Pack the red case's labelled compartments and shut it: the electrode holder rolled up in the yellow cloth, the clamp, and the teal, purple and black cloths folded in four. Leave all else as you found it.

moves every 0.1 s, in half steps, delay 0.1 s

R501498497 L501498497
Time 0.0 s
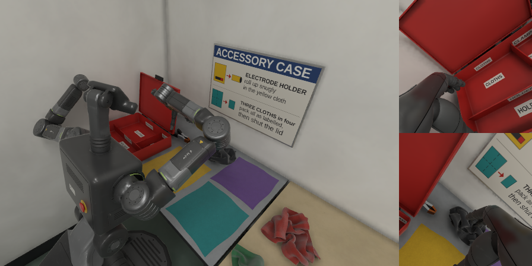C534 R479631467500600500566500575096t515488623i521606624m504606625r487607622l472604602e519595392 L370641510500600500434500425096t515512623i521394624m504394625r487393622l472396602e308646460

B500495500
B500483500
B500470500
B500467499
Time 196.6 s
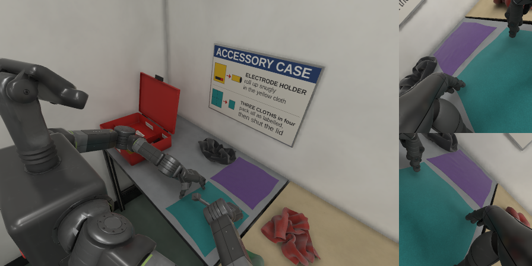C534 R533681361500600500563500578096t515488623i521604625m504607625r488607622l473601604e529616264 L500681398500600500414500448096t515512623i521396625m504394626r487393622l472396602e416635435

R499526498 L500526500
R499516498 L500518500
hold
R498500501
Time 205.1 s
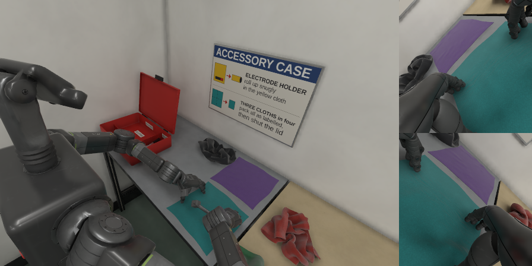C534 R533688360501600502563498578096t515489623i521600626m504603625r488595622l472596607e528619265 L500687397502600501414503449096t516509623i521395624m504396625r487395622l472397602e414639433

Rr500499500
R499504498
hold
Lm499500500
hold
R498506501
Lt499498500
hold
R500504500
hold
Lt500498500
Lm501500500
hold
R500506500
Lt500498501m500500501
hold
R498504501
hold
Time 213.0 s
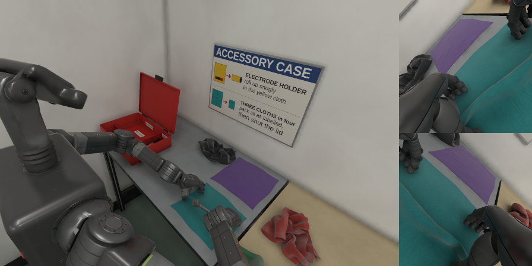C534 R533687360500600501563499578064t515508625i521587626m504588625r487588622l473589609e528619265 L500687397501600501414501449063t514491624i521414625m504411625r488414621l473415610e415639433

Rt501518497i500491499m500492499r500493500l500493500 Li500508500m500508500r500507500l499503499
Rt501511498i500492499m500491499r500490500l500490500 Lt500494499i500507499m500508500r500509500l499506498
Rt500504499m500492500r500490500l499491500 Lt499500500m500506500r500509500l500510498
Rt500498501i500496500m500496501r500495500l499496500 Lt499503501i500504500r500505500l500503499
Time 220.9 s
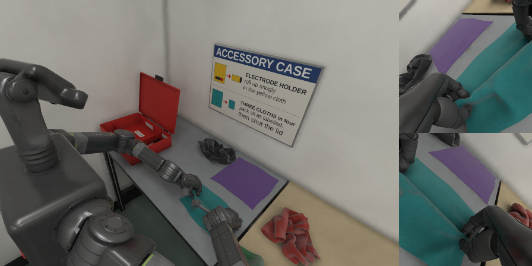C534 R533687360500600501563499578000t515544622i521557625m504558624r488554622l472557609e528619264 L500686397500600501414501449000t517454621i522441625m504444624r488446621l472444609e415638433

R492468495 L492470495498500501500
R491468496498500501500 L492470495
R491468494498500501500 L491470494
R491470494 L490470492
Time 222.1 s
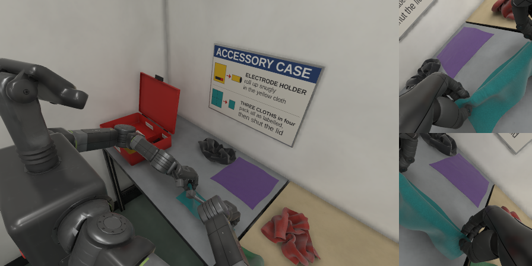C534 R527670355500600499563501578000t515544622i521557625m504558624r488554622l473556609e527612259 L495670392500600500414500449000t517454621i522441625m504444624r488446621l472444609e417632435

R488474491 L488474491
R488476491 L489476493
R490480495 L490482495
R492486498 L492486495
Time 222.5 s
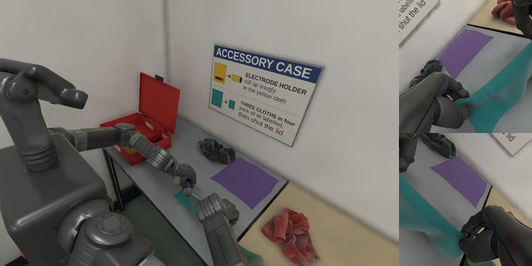C534 R525665353500600499563501578000t515544622i521557625m504558624r488554622l473556609e526610257 L492665390500600500414500449000t517454621i522441625m504444624r488446621l472444609e417630436

R495492499
R497496499
hold
hold
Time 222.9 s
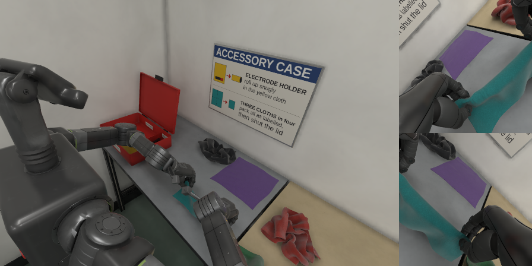C534 R524664353500600499563501578000t515544622i521557625m504558624r488554622l473556609e525609257 L492663390500600500414500449000t517454621i522441625m504444624r488446621l472444609e418630436

hold
hold
L497500502
hold
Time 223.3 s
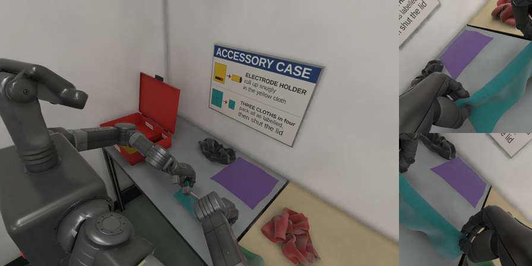C534 R524664353500600499563501578000t515544622i521557625m504558624r488554622l473556609e525609257 L492664390500600500414500449000t517454621i522441625m504444624r488446621l472444609e418630436

hold
hold
hold
R498494501 L500494500
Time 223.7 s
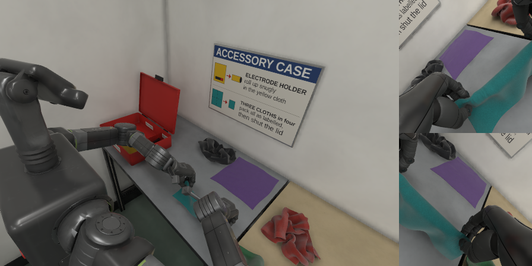C534 R524664353500600499563501578000t515544622i521557625m504558624r488554622l473556609e525609257 L492664390500600500414500449000t517454621i522441625m504444624r488446621l472444609e417630436

R499490503 L500490500
R500486504 L501486502
R504486507 L503486505
R509488511 L508488509498500501500
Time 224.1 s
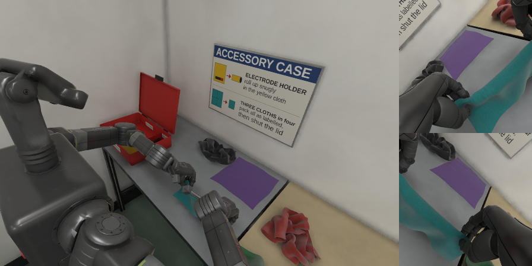C534 R525662353500600499563501578000t515544622i521557625m504558624r488554622l473556609e526609257 L492662390500600500414500449000t517454621i522441625m504444624r488446621l472444609e418629436

R511492514497500502500 L512492512496500505500
R512498516496500505500 L514498515494500506500
R515502517496500505500 L516502516496500505500
R516504516496500505500 L516506516496500505500
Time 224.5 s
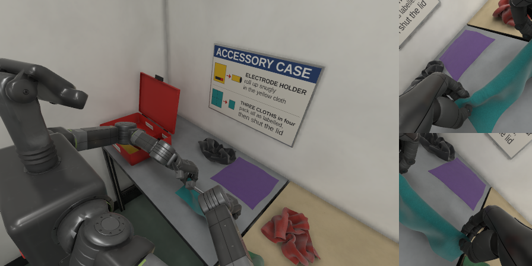C534 R528661356497600497563504578000t515544622i521557625m504558624r488554622l473556609e528611261 L495661393497600497414496449000t517454621i522441625m504444624r488446621l472444609e419628435

R516506516494500506500 L515508517496500505500
R515508517494500506500 L515510517494500506500
R515508517494500506500 L515510517494500506500e504496500
R514510515494500506500 L515510514494500506500e506494499
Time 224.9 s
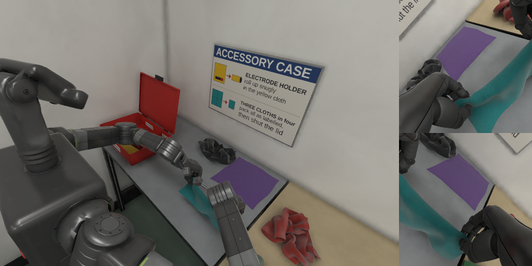C534 R531663359493600493562510578000t515544622i521557625m504558624r488554622l473556609e530613265 L499663396492600494414490449000t517454621i522441625m504444624r488446621l472444609e420628435

R514512515494500506500 L515510514494500506500
R514512515494500506500 L513512513494500506500
R514512512494500506500 L513512513494500506500
R513512513494500506500e508500521 L514512515492500507500
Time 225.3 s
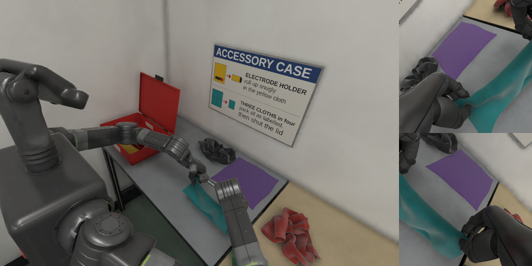C534 R535666362488599489562516577000t515544622i521557625m504558624r488554622l473556609e531615270 L502666399488599490415484450000t517454621i522441625m504444624r488446621l472444609e421628434

R513512513494500506500 L514512515492498507500
R514510515494500506500 L513512513494500506500
R513512513494500509500 L513514513494500506500
R513514513494500509500 L513514513492500507500
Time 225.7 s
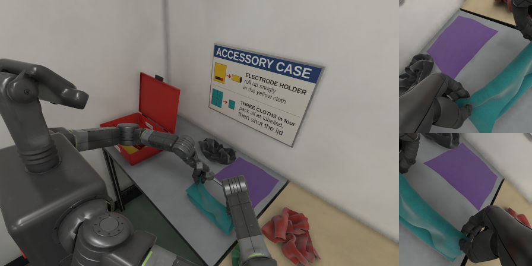C534 R537669365484598485561522576000t515544622i521557625m504558624r488554622l473556609e533615274 L505669401483597485416478450000t516454621i522441625m504444624r488446621l472444609e422628433

R514516512492500507500 L512516512491500508500
R513516513492500507500 L512516512492500507500
R513514513492500510500 L510516513494500509500
R513514513492500510500 L511514514494500509500
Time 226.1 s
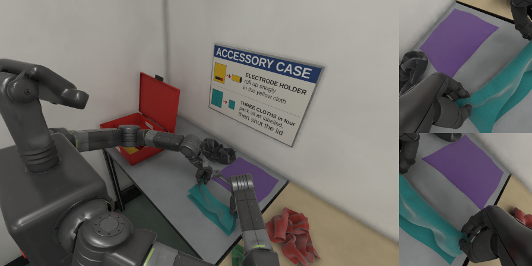C534 R540672367478595480559529575000t515544622i521557625m504558624r488554622l473556609e534617279 L508672404478595480417470452000t516454621i522441625m504444624r488446621l472444609e424629431

R512514512492500507500 L513514513494500509500
R512516512492500507500 L513516513492500507500
R512518512492500507500 L512516512492500507500
R510518513492500510500 L511518510492500510500e522490482
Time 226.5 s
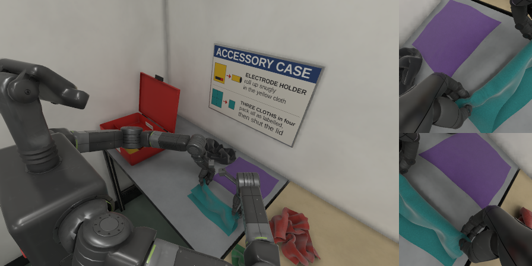C534 R544676370471592474557539573000t515544622i521557625m504558624r488554622l473556609e535620287 L511677407471592474420462454000t516454621i522441625m504444624r488446621l472444609e428629427

R509516511492500510500 L509518511492500510500e524484481
R509516511492500507500 L509516511492500507500e522484482
R508514509494500506500 L508514509494500506500e519488481
R504512507496500505500 L506512506496500505500e520490483
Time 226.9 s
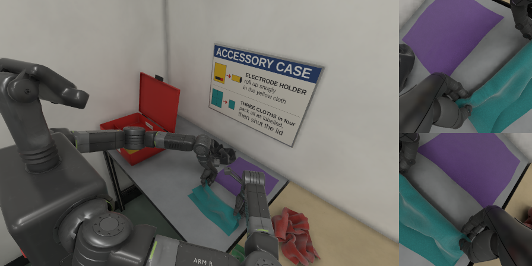C534 R546680372465588469554546570000t515544622i521557625m504558624r488554622l473556609e535621293 L513681409465588469423454457000t516454621i522441625m504444624r488446621l472444609e433626423

R503508505496500505500 L504506507498498504500e515490486
Le509492492
L498500501498500501500
hold
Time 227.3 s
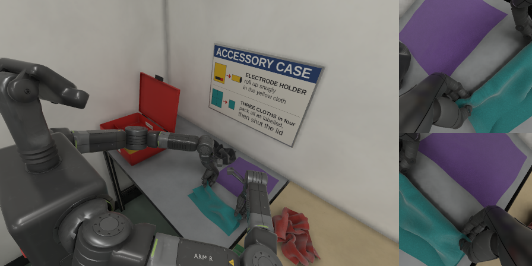C534 R547682373463586466552550569000t515544622i521557625m504558624r488554622l473556609e535622295 L514682410463587467424451457000t516454621i522441625m504444624r488446621l472444609e434624422

hold
R500498500
hold
hold
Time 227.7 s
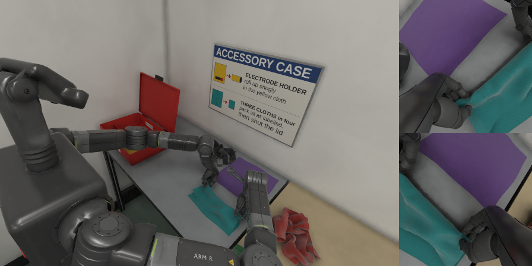C534 R547682373463587466553549569000t515544622i521557625m504558624r488554622l473556609e535622295 L514682410462586467424450458000t516454621i522441625m504444624r488446621l472444609e434625421

hold
R496496500t502510496i500492497m501498499r500501500l499501500 L496496500t501491496i499509497m500501499r500499500l500499500
R496496500500502500500t501497500i500502500m500506501r499509501l499509501 L496494500502500499500t500504500i499499499m500493501r499491501l499491501e499492505
Rt500479503i500515501m500515502r500515501l499519501 Lt499522503i499486501m500482502r499481501l498482501
Rt500471503i500521501m500518501r500518500l500521500 Lt499531503i500480500m500483501r500477500l500480500
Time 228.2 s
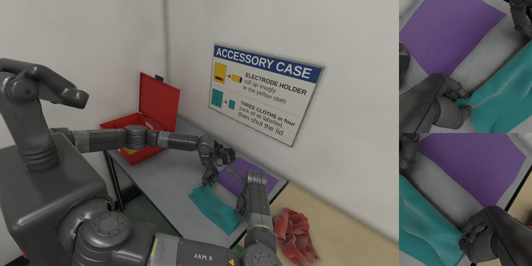C534 R547682373462587467553549569008t516539622i521561625m504564625r487562623l472565611e535622295 L514682410463587467424451457007t516460622i521438625m504437625r487437622l471435610e434624423

Rt499475502i500519500m500515500r501512499l501513500 Lm500484500r501484499l501486499
Rr500510499l501509499 Lm500491500r501492499l502490499
Ri500503500r500508500 Li500497500
hold
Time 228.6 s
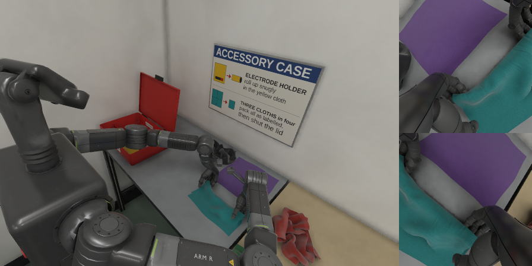C534 R547682373462587467553549569049t515515624i521580625m504579625r488577622l472581610e535622295 L514682410463587467424451457049t515485624i521421625m504421625r488421621l472419610e434624423

hold
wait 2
R498496501 L498498501
R506496506 L503498505
R512496512 L510496513e513486487
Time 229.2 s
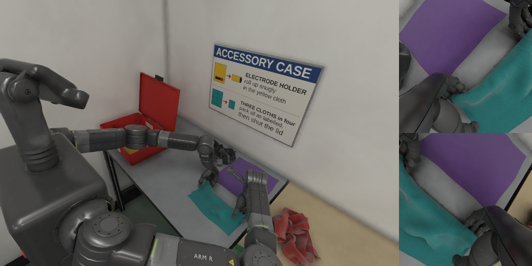C534 R547682373462587467553549569050t515514624i521579626m504579625r488580622l472582610e535622295 L514682410462587467424451457050t515486624i521420625m504421625r488420621l472418609e434624422

R519494519 L519494519e522480478
R522488522 L523488523
R522478522502500496500 L522478522502500496500
R518470517506498494500 L518470517505500492500
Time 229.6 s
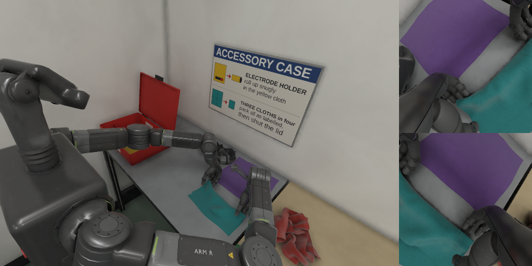C534 R551681377462587467553549569050t515514624i521579626m504579625r488580622l472582610e535622300 L519681414462587467424451457050t515486624i521420625m504421625r488420621l472418609e438620418

R510462508508496493500 L506464510506504491500
R504458500508494490500 L496460505508506490500e488474526
R498460489508490490500 L486462497508510490500e478474537
R494462483509486492500 L481466492506514491500
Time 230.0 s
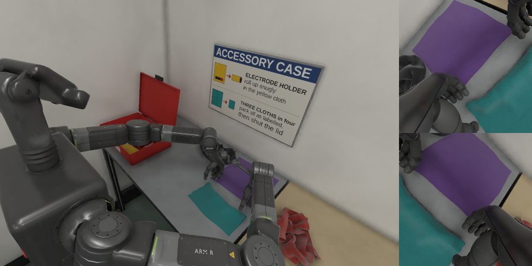C534 R554673378470591471553542574050t515514624i521579626m504579625r488580622l472582610e536619298 L520673416468591474419459458050t515486624i521420625m504421625r488420621l472418609e436615423

R492466479509484492500 L477470488505516490500
R491466477509484492500 L477468488507516489500
R491466477509484492500 L475468489508516490500
R491464477509484492500 L475470489506516491500
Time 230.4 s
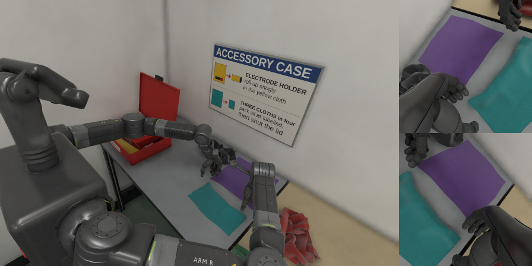C534 R553667374477594473547535581050t515514624i521579626m504579625r488580622l472582610e536617292 L517668414471594481413466465050t515486624i521420625m504421625r488420621l472418609e431613429

R491466477509484492500 L476470491506516491500
R490466480509484492500 L478470490505516490500
R490466480509484492500 L477468488505516490500
R492466479508484490500 L477468488506516491500
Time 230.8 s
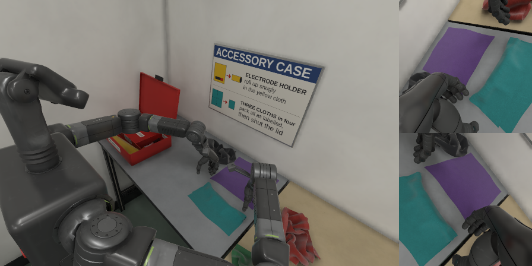C534 R552660370486596478539526589050t515514624i521579626m504579625r488580622l472582610e535615284 L512662412476596489407474474050t515486624i521420625m504421625r488420621l472418609e426611434

R491468477506486491500 L478470490506514491500
R493470481508486493500 L480474491506514491500
R493474485507488496500 L484478493505510492500
R496482489505492497500 L488484496504508495500
